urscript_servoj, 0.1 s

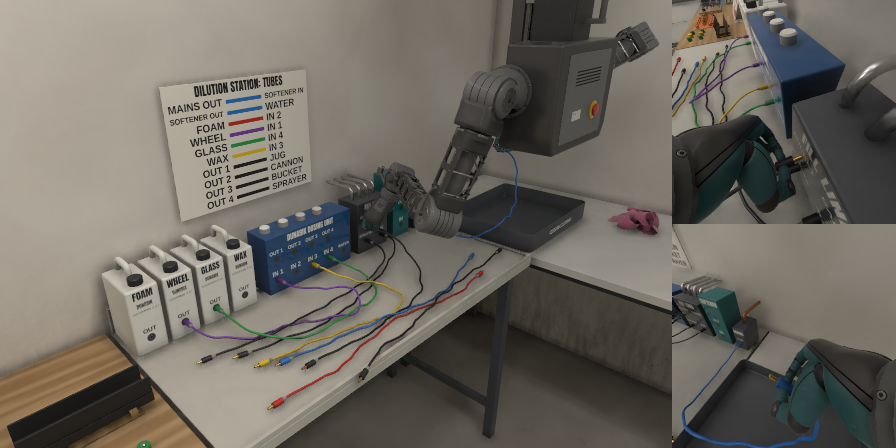R joints 38 111 -74 126 117 -25 -2, 323 -394 276, -22 41 -89, 97 10 -20, 1, tips 21 36 106, 19 59 107, 6 46 63, -10 44 56. L joints 7 19 -34 101 -6 -92 135, 486 184 102, 39 -31 -87, 0 -94 34, 2, tips 18 -35 105, 19 -58 108, 7 -45 63, -10 -44 56. Torso joints 546. Base. Camera -599 1339 789, 68 -62 -39, -68 -73 -3
servoj([0.6639, 1.9422, -1.2856, 2.1983, 2.0439, -0.4386, -0.0411]) # right
rq_move(251) # right
set_thumb([0.021, 0.036, 0.106]) # right
set_index([0.019, 0.059, 0.107]) # right
set_middle([0.006, 0.046, 0.063]) # right
set_ring([-0.010, 0.044, 0.056]) # right
servoj([0.1256, 0.3398, -0.5878, 1.7662, -0.1008, -1.5994, 2.3519]) # left
rq_move(251) # left
set_thumb([0.018, -0.035, 0.105]) # left
set_index([0.019, -0.058, 0.108]) # left
set_middle([0.007, -0.045, 0.063]) # left
set_ring([-0.010, -0.044, 0.056]) # left
set_torso([0.546])
set_base([0.000, 0.000, 0.0000])

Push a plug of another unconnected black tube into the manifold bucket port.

servoj([0.6631, 1.9416, -1.2855, 2.1982, 2.0426, -0.4376, -0.0404]) # right
rq_move(255) # right
set_thumb([0.021, 0.045, 0.101]) # right
set_index([0.020, 0.049, 0.102]) # right
set_ring([-0.011, 0.043, 0.055]) # right
servoj([0.1328, 0.3435, -0.5918, 1.7609, -0.0950, -1.5977, 2.3559]) # left
rq_move(255) # left
set_thumb([0.019, -0.043, 0.101]) # left
set_index([0.020, -0.050, 0.103]) # left
